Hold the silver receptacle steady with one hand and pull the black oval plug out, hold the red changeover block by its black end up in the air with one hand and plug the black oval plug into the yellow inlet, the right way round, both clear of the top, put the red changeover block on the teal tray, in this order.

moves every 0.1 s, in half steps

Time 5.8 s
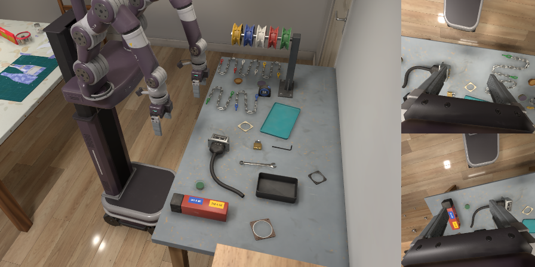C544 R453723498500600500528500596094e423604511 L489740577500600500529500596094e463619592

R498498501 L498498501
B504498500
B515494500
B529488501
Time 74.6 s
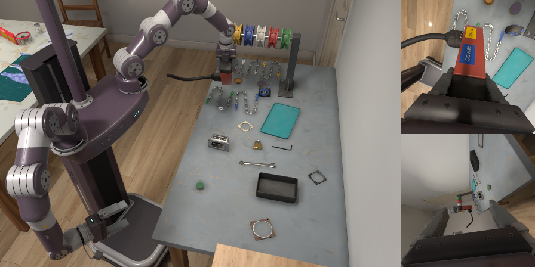C544 R426746411579516560485599493094e378670388 L523731607501600508599500485064e475629575

R497500497
R496502495
R493502494
R494500496
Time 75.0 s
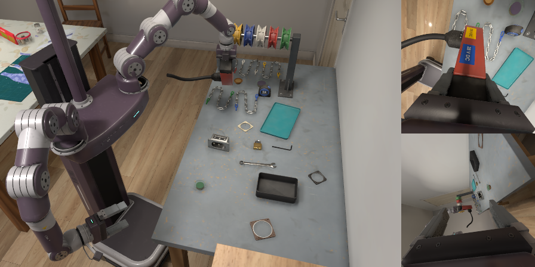C544 R426746411579516560485599493094e378670388 L523731607502600508599500484064e475629575

hold
hold
B501502499
B503508495
B506519488
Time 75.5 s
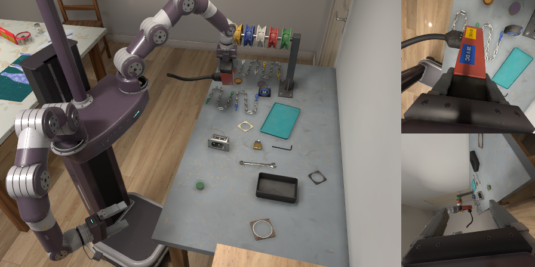C544 R426746411579516560485599493094e378670389 L523730607502600509599500484064e477629575

B509530481
R504498505500500500500 B513540475
B517549469
B519556465
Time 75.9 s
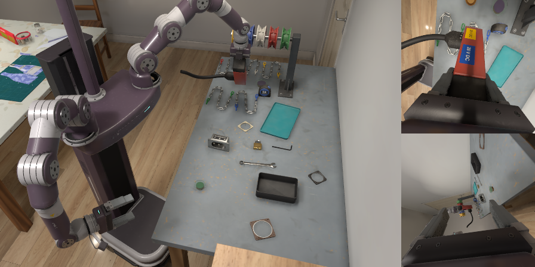C544 R431746420583515554485599495094e383670401 L543730609502600508597500477064e494629580

B521560462
B522562460
B522562460
B521561461
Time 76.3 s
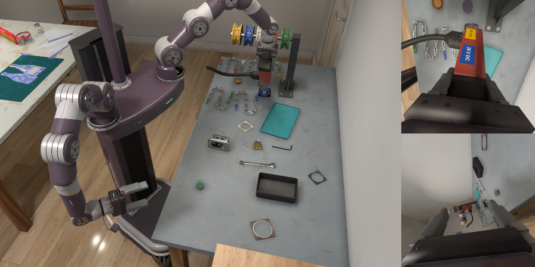C544 R442746433589516543484599496094e391670420 L576731608503600508594500466064e523629585

B519556464
B517551468
B514543473
B511533479
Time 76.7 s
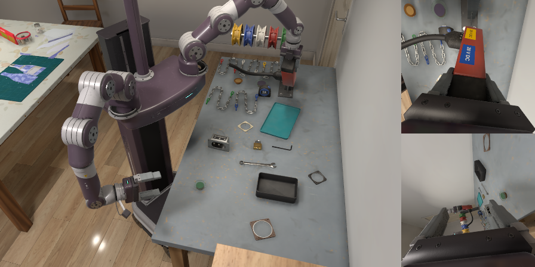C544 R453746444592516535484599498094e400671436 L602731604504600508590500457064e546629587

B508522486
B504511493
hold
hold
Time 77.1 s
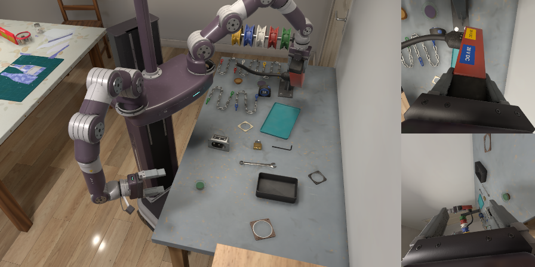C544 R455746446593516532484599498094e403671440 L609731602504600508589500454064e553629586

hold
hold
R501498502
hold
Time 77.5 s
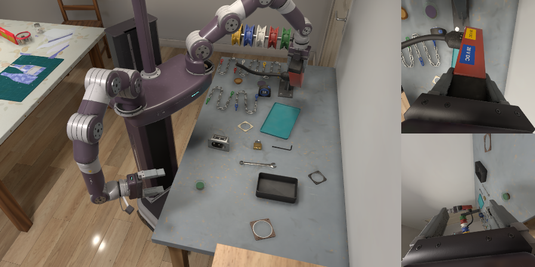C544 R455746446593516532484599498094e403670439 L609731603504600508589500454064e553629587

hold
hold
L487508488
L483532479503500501500
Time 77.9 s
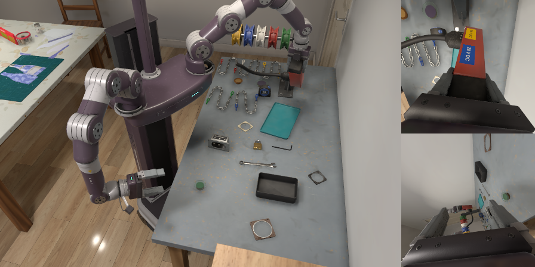C544 R455746446593516532484599498094e403670440 L608732602505600508589499454064e554629586

L477554470500500504500
L475560471500500504500
L478560479
L482552488
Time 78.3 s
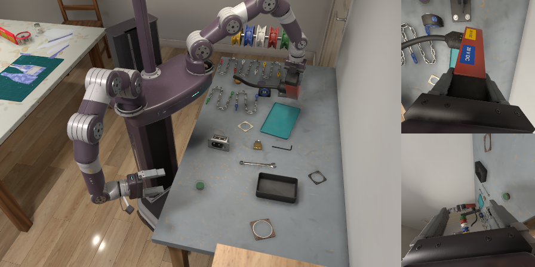C544 R455746446593516532484599498094e403670440 L605745596504600505589499454064e558636585

L490540496
L493530499503500503500
L496512500
hold
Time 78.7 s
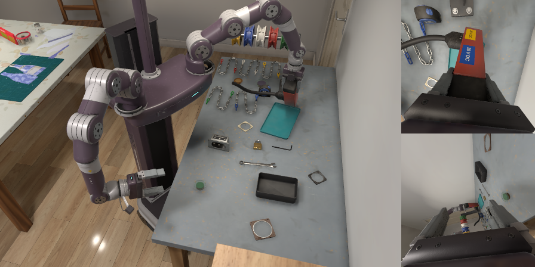C544 R455746446593516532484599498094e403670440 L604756595502600504589500454064e561642586

hold
hold
hold
hold
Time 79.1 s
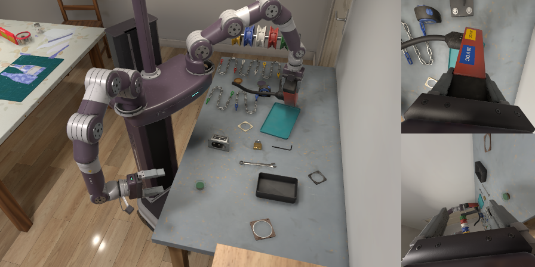C544 R455746446593516532484599498094e403670440 L604756595503600505589500454064e561642585

hold
L494486500
L493486499
hold
hold
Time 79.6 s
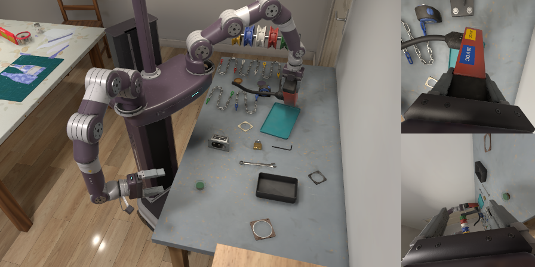C544 R455746446593516532484599498094e403670440 L604755595503600505589500454064e561642585

hold
hold
L497490503
L499494507
L499498507
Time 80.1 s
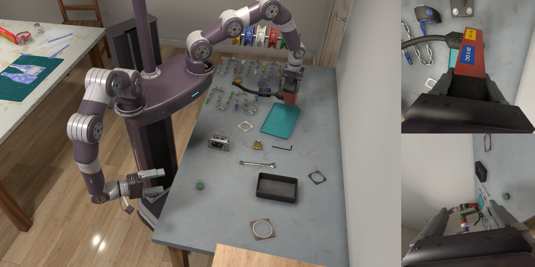C544 R455746446593516532484599498094e403670440 L604756596503600505589500454064e561642586

L497500503
L496500502
L496498500
L496498500
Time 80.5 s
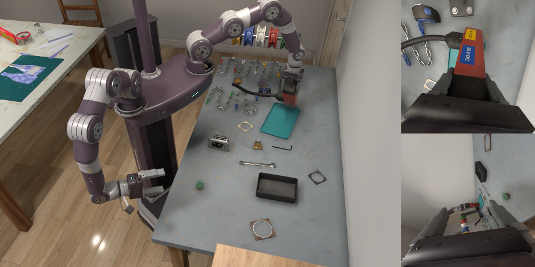C544 R455746446593516532484599498094e403670440 L604759596503600505589500454064e562644586

L496500500
L496500502
L496488500
L496488502
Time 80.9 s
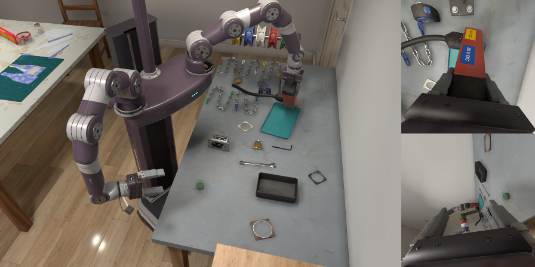C544 R455746446593516532484599498094e403670440 L604759595503600505589500454064e562645586

L499488503
hold
hold
hold
L490496491514500497500
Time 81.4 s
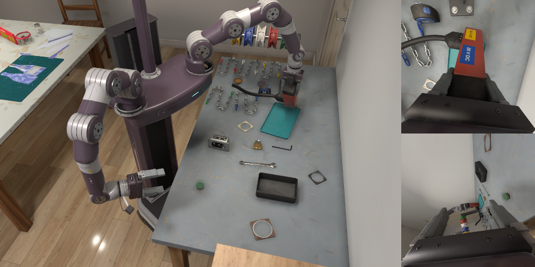C544 R455746446593516532484599498094e403670440 L604760596503600506589500454064e562645586

L485504480525500492500
L477512466530500490500
L474516459531500487500
L470524454532502489490
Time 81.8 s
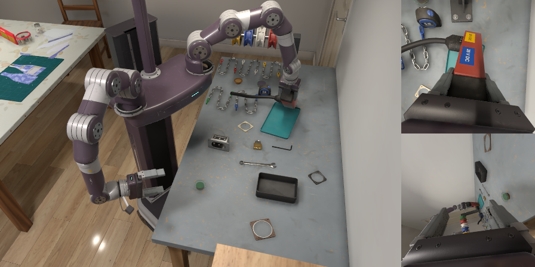C544 R455746446593516532484599498094e403670440 L601764589515595528589500455064e563646575

L468532453534502488490
L467540457536502487490
L469542461536502487500
L471546466534500488500
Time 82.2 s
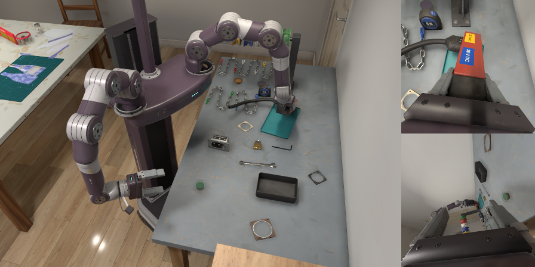C544 R455746446593516532484599498094e403670440 L597773580528580553589500454064e561658557

L473548470532500489500
L475554471525502492500
L476560473514502497500
L478556479503500503500
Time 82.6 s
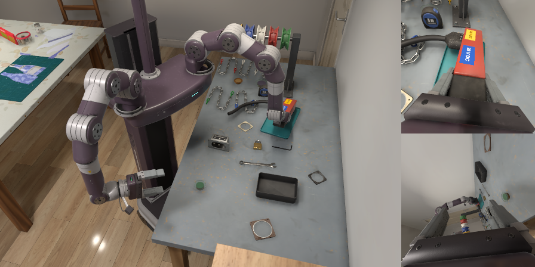C544 R455746446593516532484599499094e403670440 L593785574535566566589500454064e558677543

L483546485e484546498
L485538489496500506500
L486530493
L490518496
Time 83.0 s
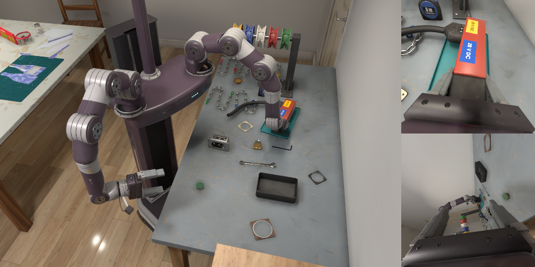C544 R455746446593516532484599498094e403670440 L592792571535566567588500453064e555686541

L493508499
hold
L494500500
hold
L494504500
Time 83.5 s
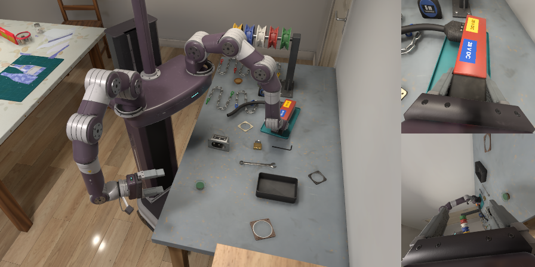C544 R455746446593516532484599499094e403670440 L592792571535567566588500453064e555687541

L496508500
L496512500
L496512502
L496512502
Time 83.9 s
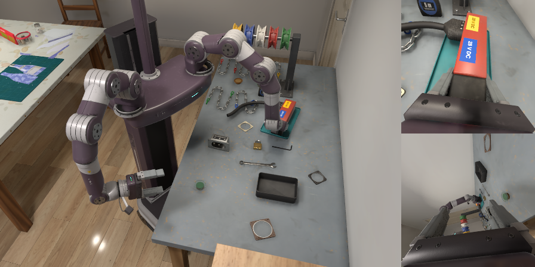C544 R454746446593515532484599499094e403670440 L591794571535567566588500453064e555689541

L498492501505500502500
hold
hold
L501494502
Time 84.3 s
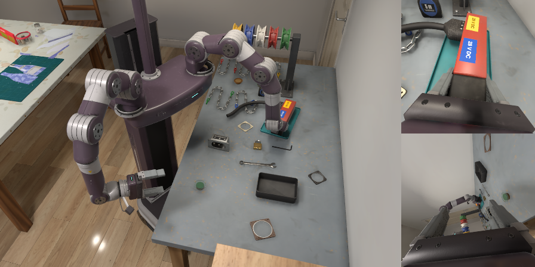C544 R455746446593516532484599499094e403670440 L591794571534566567588502453064e555689540

hold
hold
L500494500504496498500
L502496499504492498500
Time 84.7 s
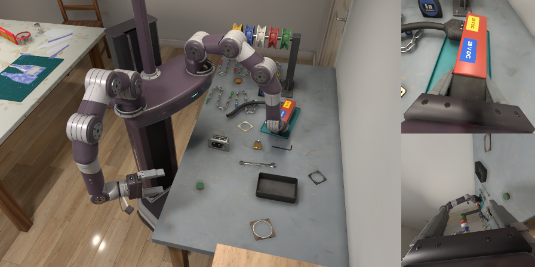C544 R455746446593516532484599499094e403670440 L592794571533566567589502454064e555689540

L502496499504488498500
L500496500503488497500
L500496500501488497500
L502496499502488499500
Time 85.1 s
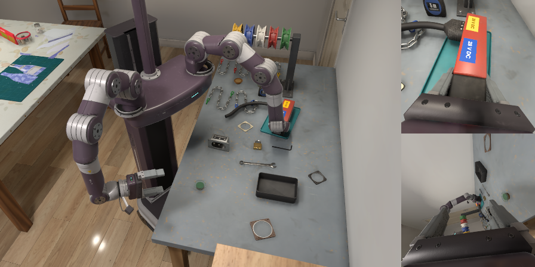C544 R455746446593516532484599499094e403670440 L593794570528566570592502461064e556690540

L500496500502488499500
L500498500502488499500
hold
hold
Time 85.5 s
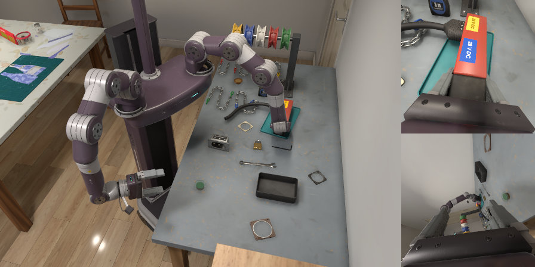C544 R455746446593515532484599499094e403670440 L593794570525566571594501466064e556691540

hold
L497494499504500500500
hold
L500494500
hold
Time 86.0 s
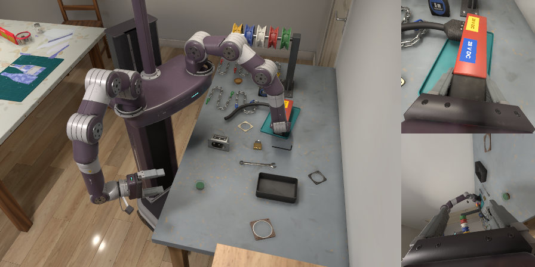C544 R455746446593516532484599498094e403670440 L593794570525566571594502466064e556691540

L499500503499500498514
hold
hold
hold
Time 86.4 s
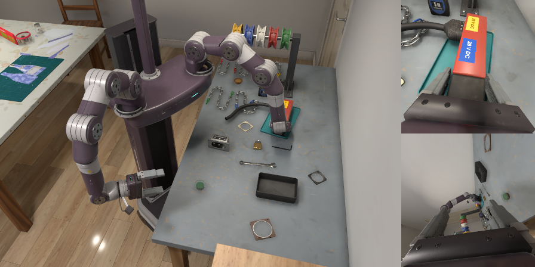C544 R455746446593515532484599499094e403670440 L593794570525566571594501465078e556691540

hold
L498486496499498498500
L495468489
L492448481498498501500
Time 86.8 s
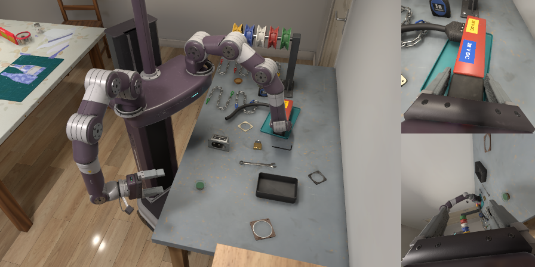C544 R455746446593515532484599499094e403670440 L593791569525566571594500466078e556688539

L488432477
L490420480500498500500
L494412490
L493426509494482496500
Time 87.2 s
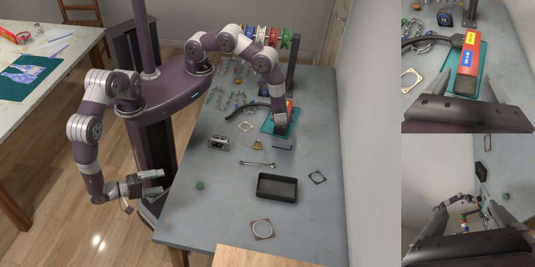C544 R455746446593515532484599499094e403670440 L591775564525567570594500467078e554672536

L489452532487458488500
L486478551480436482500
L484498561476424479500
L482508561476418478500
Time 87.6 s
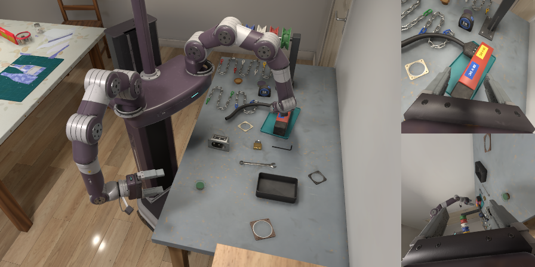C544 R455746446593515532484599499094e403670440 L588769573505575566599486508078e558663546

L479510558477418475500
L477510555480418473500
L476510553483416474500
L477508550486416476500
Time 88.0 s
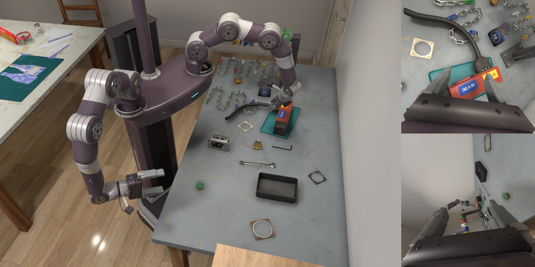C544 R455746446593515532484599499094e403670440 L584771584486584552577476559078e561661562

L475508549488416475500
L474508547490416476500
L476508547493416477500
L475508545495416476500
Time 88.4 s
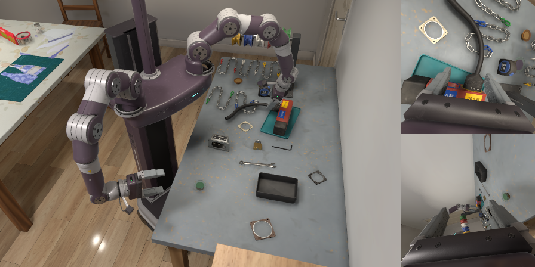C544 R455746446593515532484599499094e403670440 L579774596475592529513474596078e561659577

L472508544495416476500
L472506544497416477500
L472506544498416479500
L472506542499414481500
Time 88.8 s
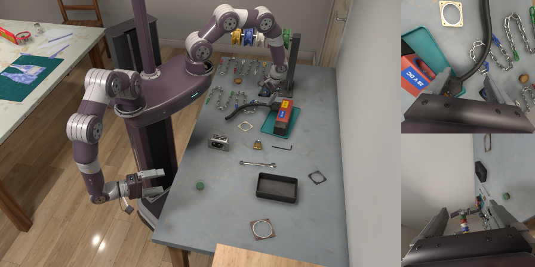C544 R455746446593515532484599499094e403670440 L574776604478597513457478588078e557657591

L469508541501414480500
L469506541501416480500
L469506541501416482500
L468506539502416484500
